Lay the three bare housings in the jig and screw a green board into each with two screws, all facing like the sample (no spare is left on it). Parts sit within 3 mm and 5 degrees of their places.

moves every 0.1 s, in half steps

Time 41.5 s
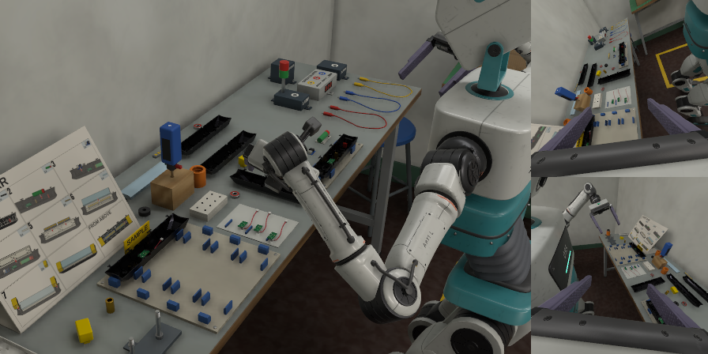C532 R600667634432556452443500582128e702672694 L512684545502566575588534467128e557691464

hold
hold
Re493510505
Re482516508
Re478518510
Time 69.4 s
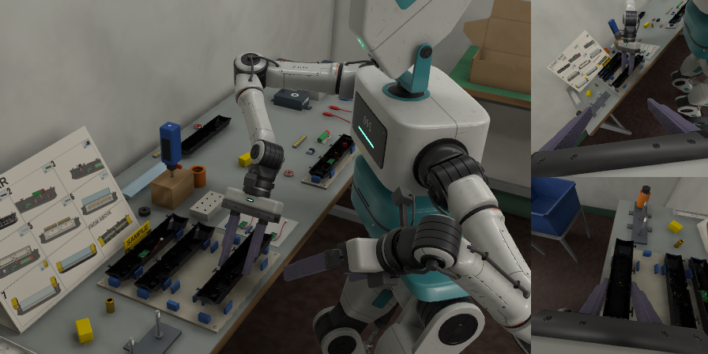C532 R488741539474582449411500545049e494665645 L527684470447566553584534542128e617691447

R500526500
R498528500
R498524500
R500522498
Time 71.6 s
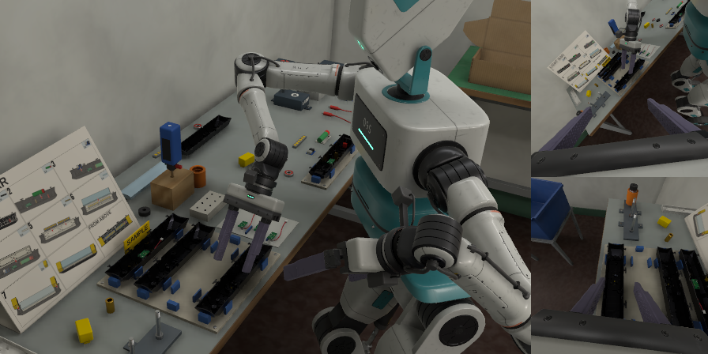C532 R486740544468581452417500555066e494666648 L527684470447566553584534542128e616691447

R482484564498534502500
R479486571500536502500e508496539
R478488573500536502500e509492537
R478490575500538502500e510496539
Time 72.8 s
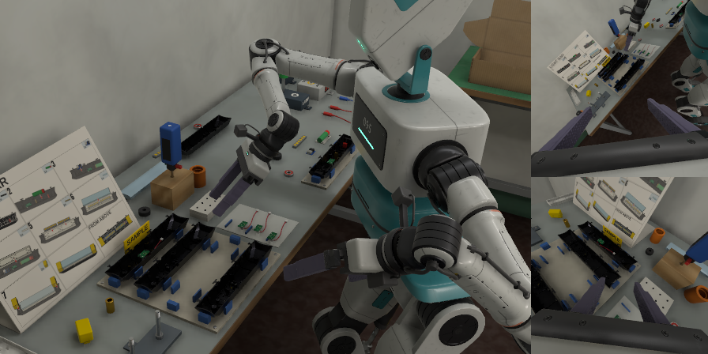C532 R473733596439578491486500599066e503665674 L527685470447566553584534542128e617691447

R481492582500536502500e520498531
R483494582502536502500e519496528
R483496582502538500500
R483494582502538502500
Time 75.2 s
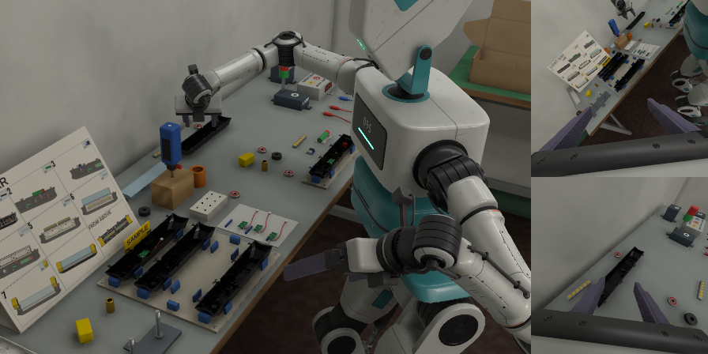C532 R455729700499573569600499503066e519666694 L527684470447566553584534542128e617691447

R493508564502536502500
R493508562504534503500
R493512560504534501500
R493518554502536500500
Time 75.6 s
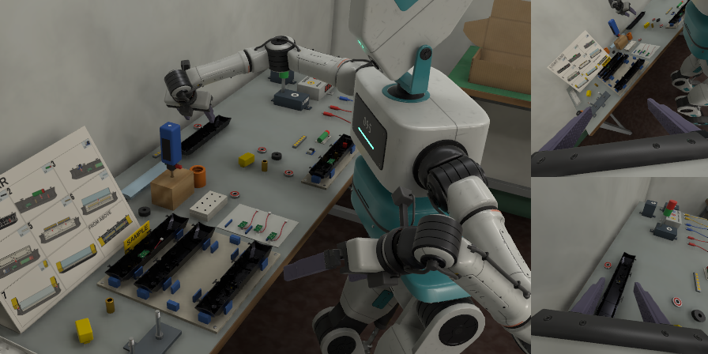C532 R454732713518572568597500475066e514668689 L527684470447566553584534542128e617691447

R494524546502534500500
R498526530502528500500
R501526516502522500500
R500516508502512500500
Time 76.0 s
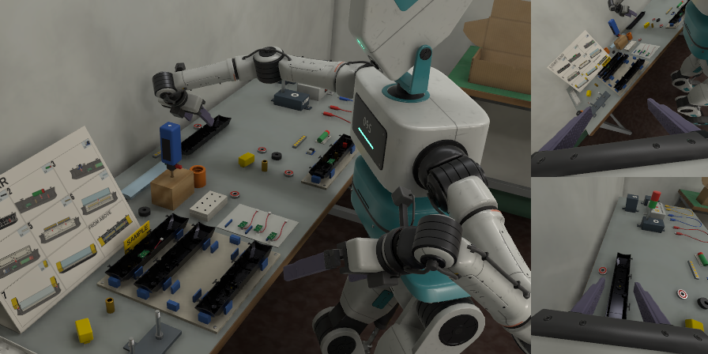C532 R454737719531571563590500457066e506673679 L527684470447566553584534542128e617691447

hold
hold
hold
hold
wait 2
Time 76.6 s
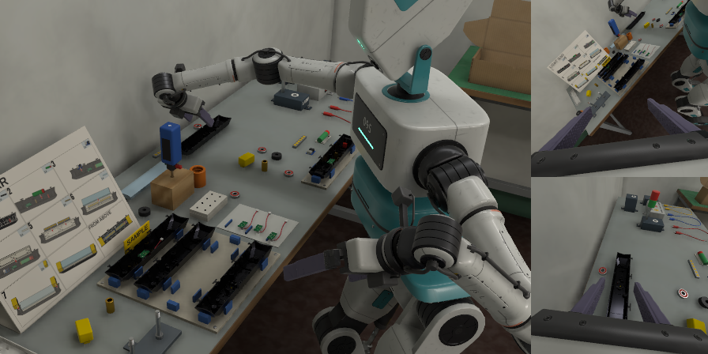C532 R454737720531571563590500456066e506673678 L527684470447566553584534542128e617691447

R510518512
R518534520
R515542517
R507542508
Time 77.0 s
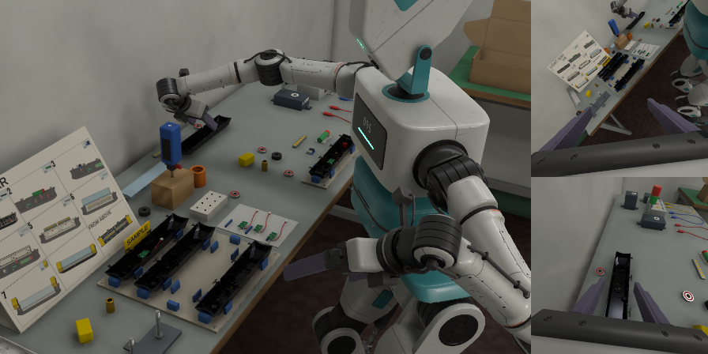C532 R456743723531571563590500456066e508676680 L527684470447566553584534541128e617691447

R502540500
R500536500
R500520502
R500506500
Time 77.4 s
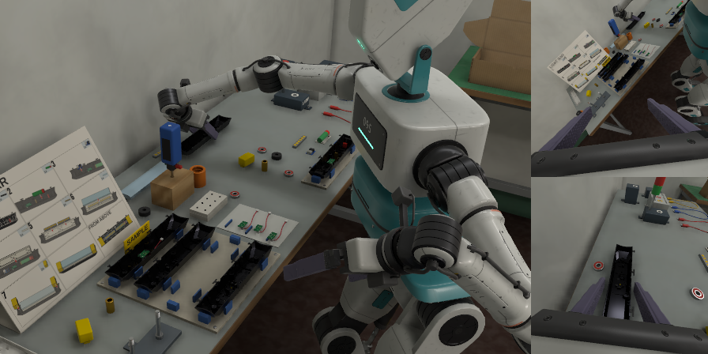C532 R457750723532571563590500456066e507679678 L527684470447566553584534542128e617691447

hold
hold
R500500500500502500495
hold
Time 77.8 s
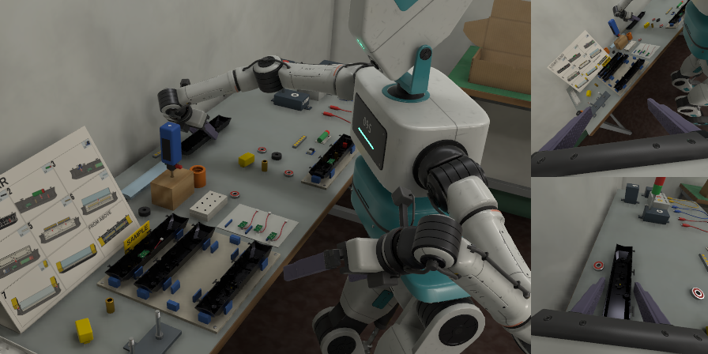C532 R457750723531571563590500456066e507680678 L527684470447566553584534542128e617691447

R500500500500500500495
hold
hold
R498500500500500500495
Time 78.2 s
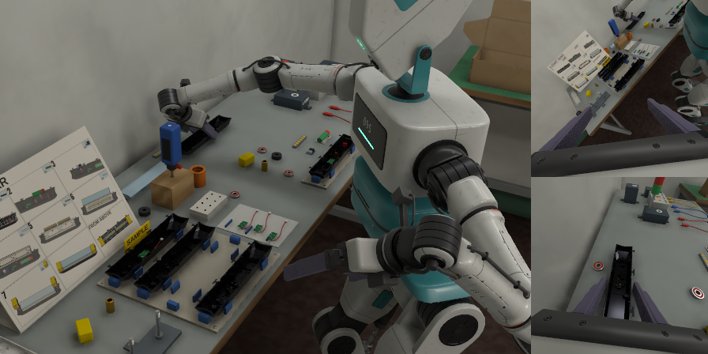C532 R457750723532571563589500455061e507680678 L527684470447566553584534542128e617691447

hold
R500500500500500500495
R502500500500500500495
hold
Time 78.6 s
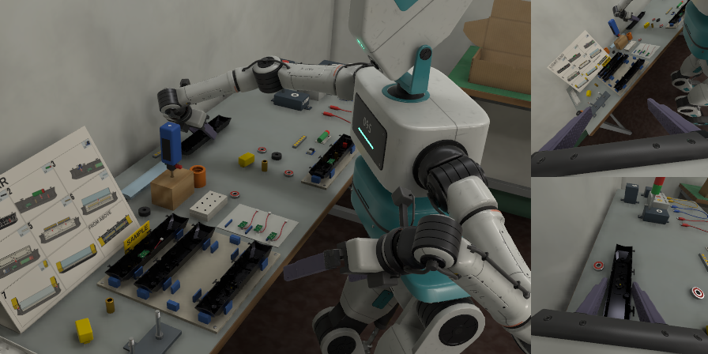C532 R457750723532571563589500455056e507680678 L527684470447566553584534542128e617691447

hold
R498500500500500500495
R500500500500500500495
R500500500500500500495
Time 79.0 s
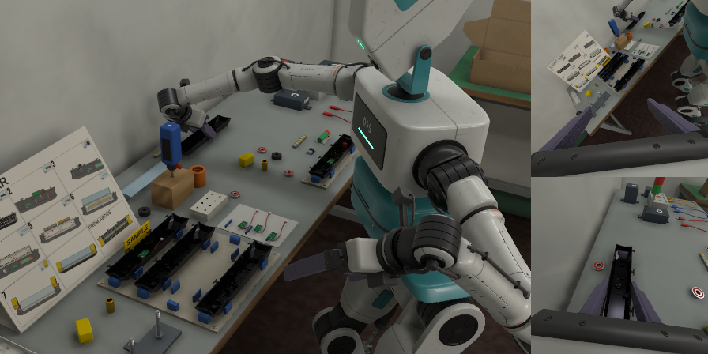C532 R457750723532571563589500455049e507680678 L527684470447566553584534542128e617691447

hold
R500500500500500500495
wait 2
R500476500
R500452498500498500500
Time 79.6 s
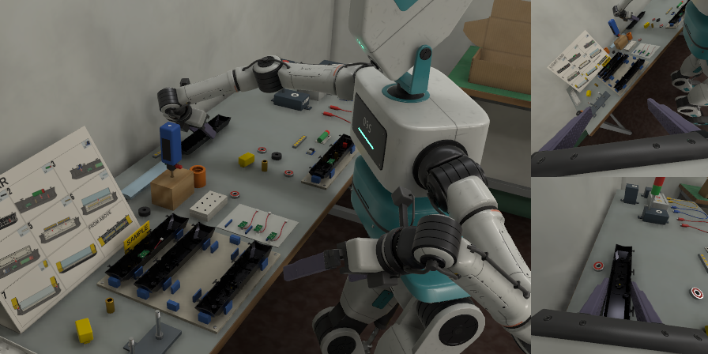C532 R457750723532571563589500455049e507679679 L527684470447566553584534542128e617691447

R502440492500486500500e522454539
R506440483500474500500e541454558
R515450468500468500500e547464559
R519462457500466498500
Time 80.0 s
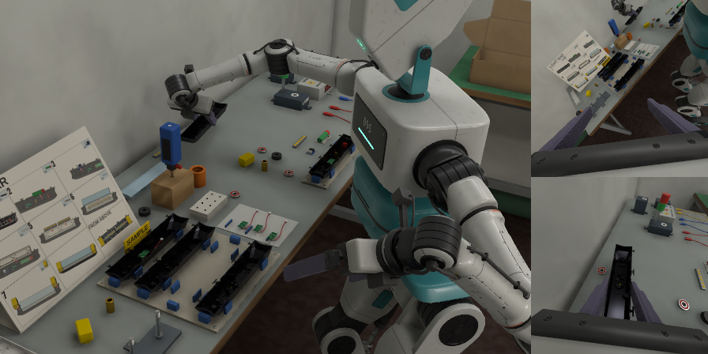C532 R458736719520571568596501471049e515670690 L527685470447566553584534542128e617691447

R519472447500466498500
R523480441498464498500
R523486437498464498500
R525490432500464498500
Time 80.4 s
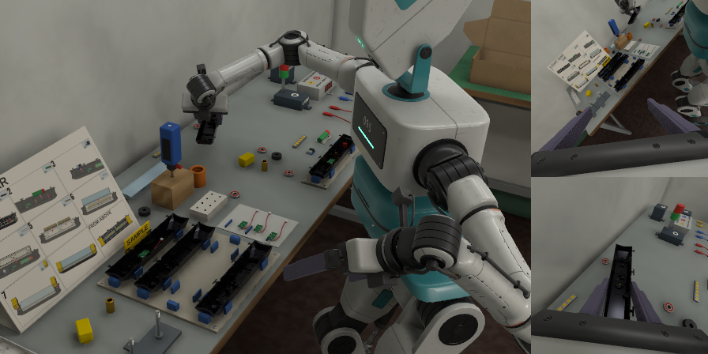C532 R463731706501571571600500499049e524667698 L527684470447566553584534542128e617691447

R524492427500464500500
R524494423500464500500
R525496419498464498500
R526498418500464498500
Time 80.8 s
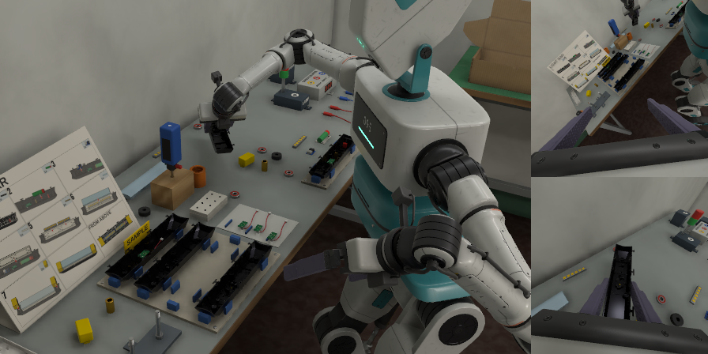C532 R467730692483570569597501523049e528667700 L527684470447566553584534542128e617691447

R526498416500466498500
R525500411500466500500e482496488 Le500502500
R524500407498464500500e477494483
R524498405498464498500e468498475
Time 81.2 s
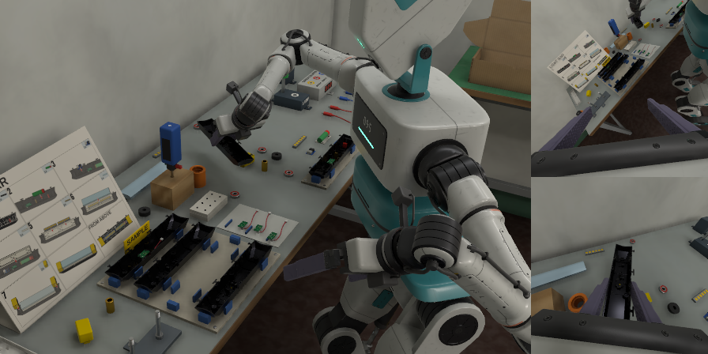C532 R474729670463570560585501552049e524667698 L527685470447566553584534542128e617691447

R525498403500464498500e460500467
R523500399500464500500e452500457
R520498394500464500500e443484443
R519496392500464498500e436458427
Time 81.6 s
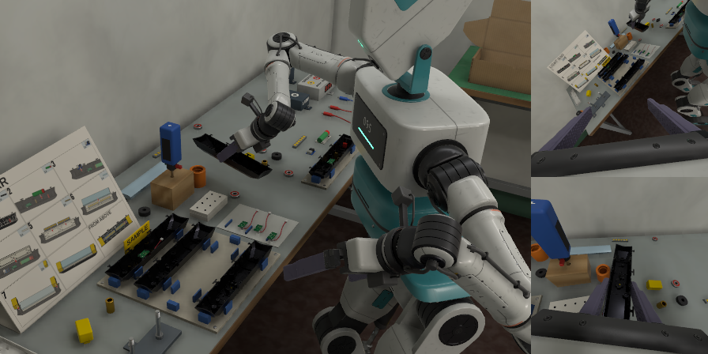C532 R478729651449570550570500571049e513666688 L527684470447566553584534542128e617691447

R519494392498464498500e442450418
R517494391498464500500e448448409
R515492391500464500500e454456409
R511490390500464498500e464476411
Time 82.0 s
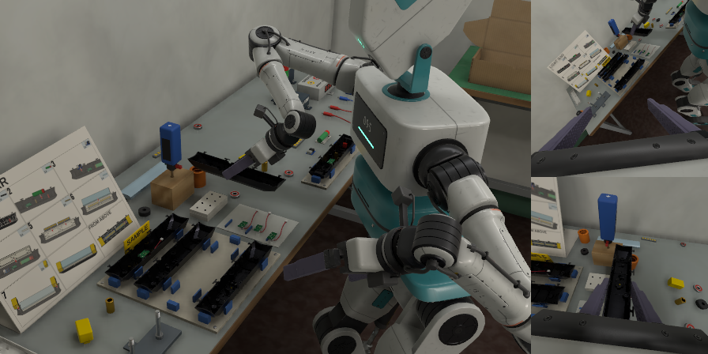C532 R482727623436570532545500589049e501655668 L527685470447566553584534542128e617691447

R507488387498464498500e473496425
R503486388498464500500
R499484389500464500500
R494482391500464500500
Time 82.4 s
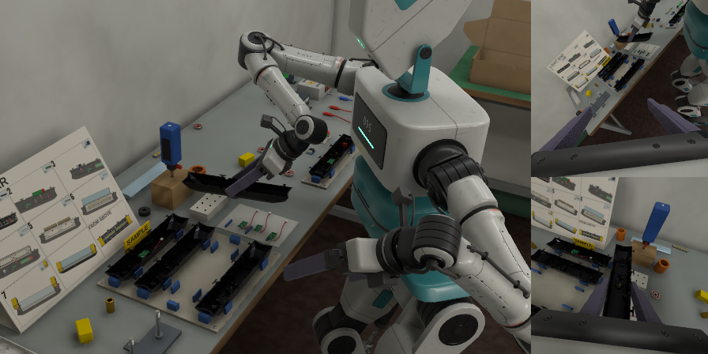C532 R483725602431571517523499597049e496653652 L527685470447566553584534542128e617691447

R491480396498462500500e498482459
R486480403498462500500e501478476
R482480412498462500500e502486490
R480482418498462502500e502488498
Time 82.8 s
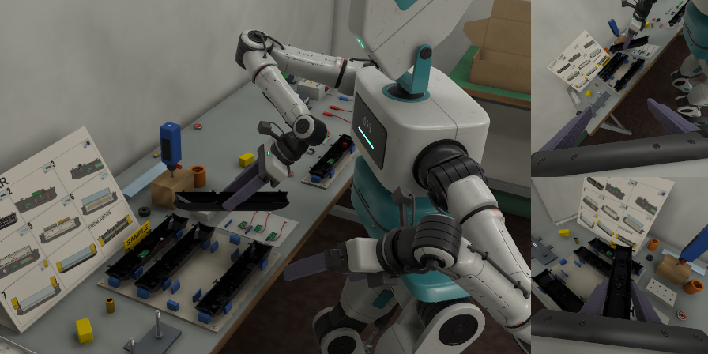C532 R480720577430571495492499600049e495650645 L527684470447566553584534542128e617691447

R479486426498462502500
R477490436500464500500
R477492444500464500500
R478498450498462500500
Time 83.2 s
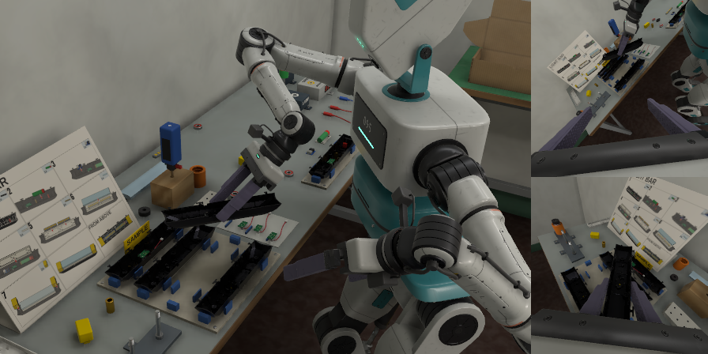C532 R476718562434571475464499593049e496649647 L527685470447566553584534542128e617691447

R480506459498462500500
R481512465500464500500e504506529
R484518468500464500500e504508528
R486522470500464500500e503514525
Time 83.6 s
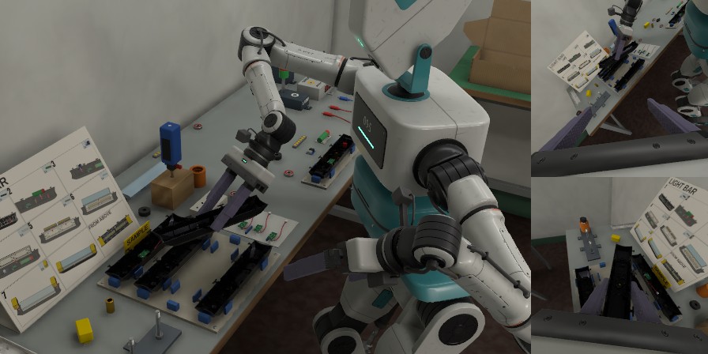C532 R472719555442571459442500582049e497651653 L527684470447566553584534542128e617691447

R488532477500464500500e502520527
R490540481498464500500e503520525
R493552484498464500500e502524521
R497560487500464500500e499522506
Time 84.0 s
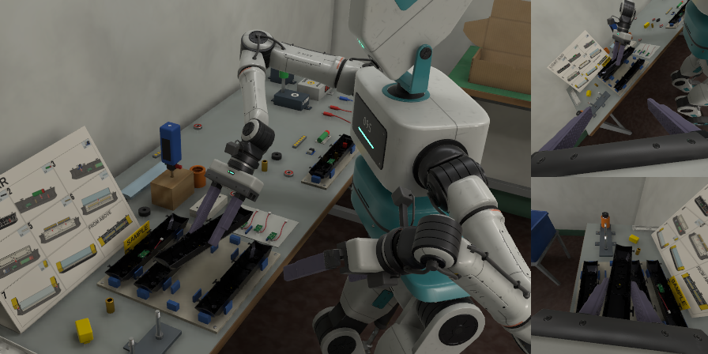C532 R469729549458571443420500560049e497655658 L527684470447566553584534542128e617691447

R500562492500470500500
R503556496500478500500
R502534498500488500500
R500510498
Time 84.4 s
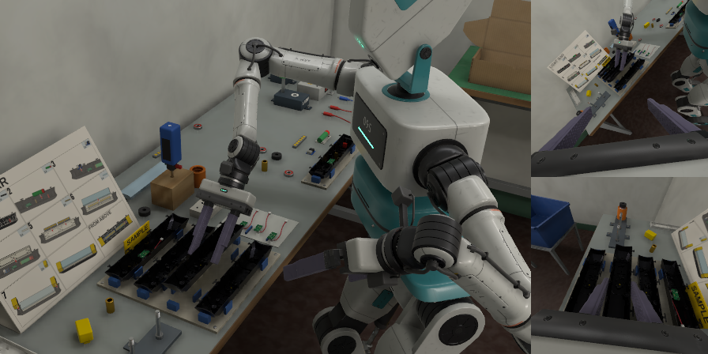C532 R469740548468570437411500545049e497660658 L527684470447566553584534542128e617691447

hold
hold
hold
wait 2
R502514500
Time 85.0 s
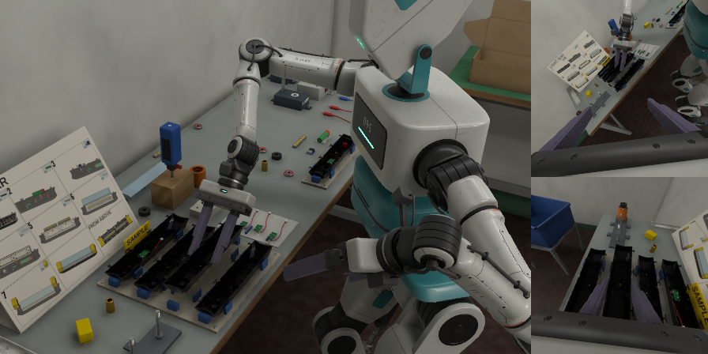C532 R469740548468571437411500545049e496660658 L527684470447566553584534542128e617691447

R502526502
R500528502
R500522500
R500522498
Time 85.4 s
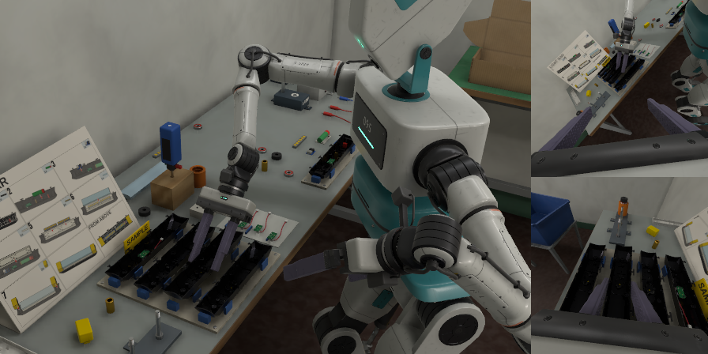C532 R470746548468571437411500545049e496665658 L527684470447566553584534542128e617691447

R500522500
Re499500494
hold
R502502500
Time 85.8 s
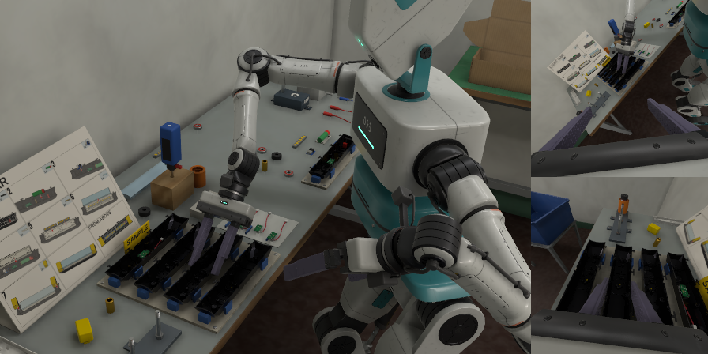C532 R469748548468570437411500545049e496666657 L527684470447566553584534542128e617691447

hold
hold
R500502500502500498517
hold
R500502500500500500500
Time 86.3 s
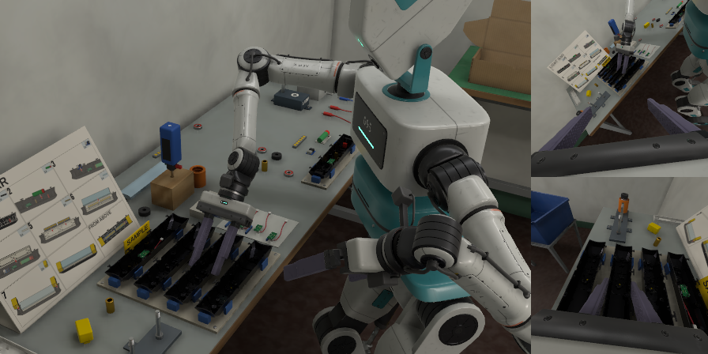C532 R470748548468571437411500545049e496666657 L527684470447566553584534542128e617691447

hold
R500500500
hold
hold
hold
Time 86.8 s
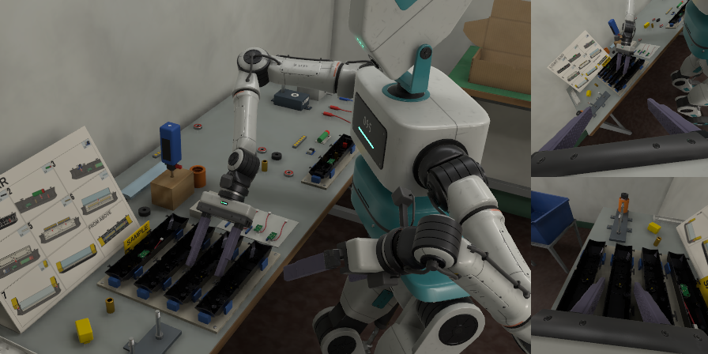C532 R470749548468571437411500545066e496666657 L527684470447566553584534542128e617691447

R500476500
R500454500500502500500
R499452504505510497500
R500462508509520494500
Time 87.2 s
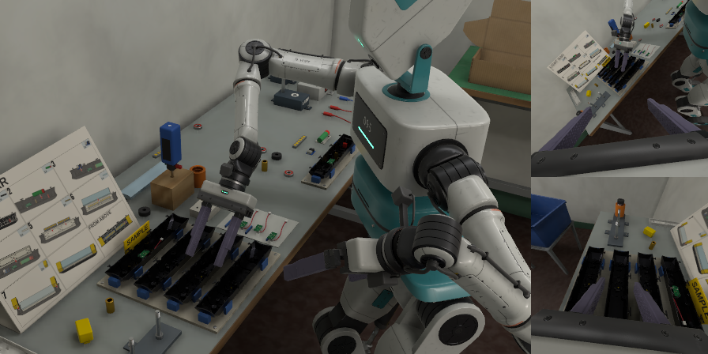C532 R470740549466573440413500550066e496661657 L527684470447566553584534542128e617691447

R506468511512528492500
R512472519512532490500e499466475
R517478524513534488500
R521484527513532488500
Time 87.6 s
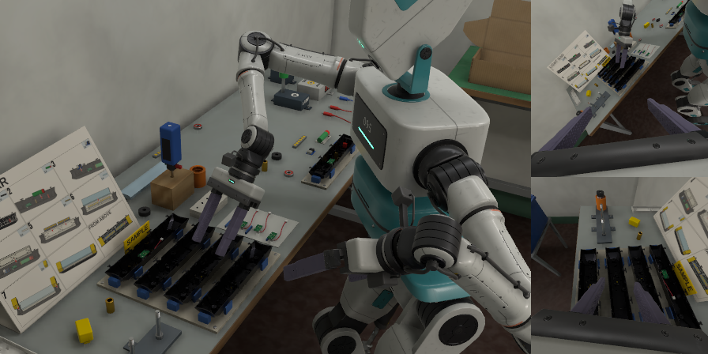C532 R473735553459580457428501569066e496654653 L527684470447566553584534542128e617691447

R524490530511532488500
R526494532509532488500
R529498535509532486500
R531498535509534486500e501478484
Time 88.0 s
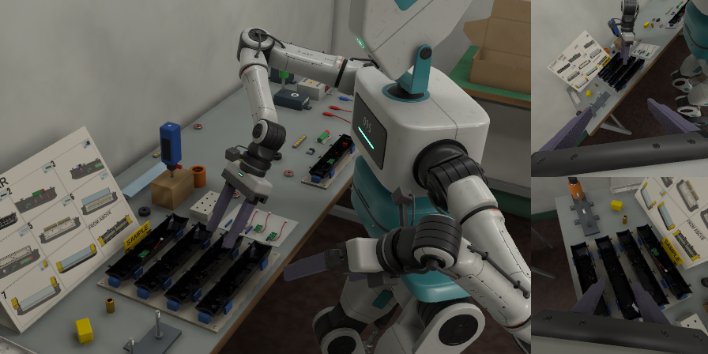C532 R479734561459587473447502585066e496650650 L527684470447566553584534542128e617691447

R533500536509534486500
R535504536507532485500
R537506536506532483500
R537506538506532483500
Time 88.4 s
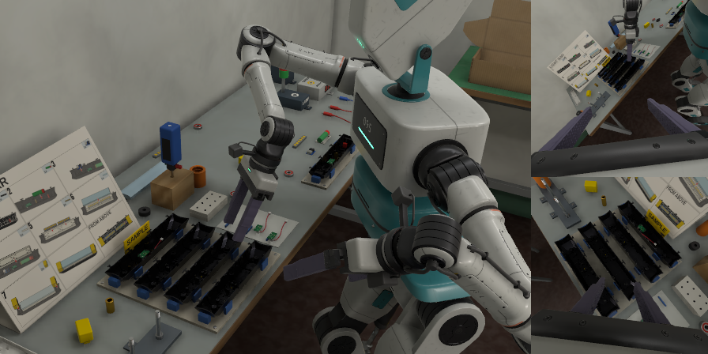C532 R487734569465593487471503596066e496648647 L527684470447566553584534542128e617691447

R539506539504532482500
R541508537501532484500
R539510537501532484500
R539510537501532484500
